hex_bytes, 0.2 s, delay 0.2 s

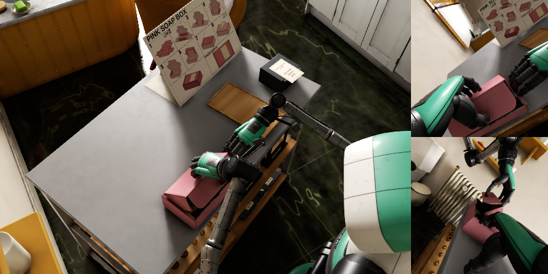R 108 1106 727, -34 91 -23, -59 -40 -70, 96, tips 15 -12 123, 21 102 125, 4 106 125, -13 107 122, -28 105 102. L 12 1022 613, -1 100 9, 77 7 -63, 60, tips 15 -13 125, 21 -85 126, 4 -91 126, -13 -84 122, -28 -82 109. Base. Camera 1904, -1 81 59, 100 1 0

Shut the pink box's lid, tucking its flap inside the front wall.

8008008008008008001988008008008008008007F680D7F38008008008008008007FC7F88679237F681B9BF8017E87F47FF80F7F18028117F68018147FE7F580F802800800800
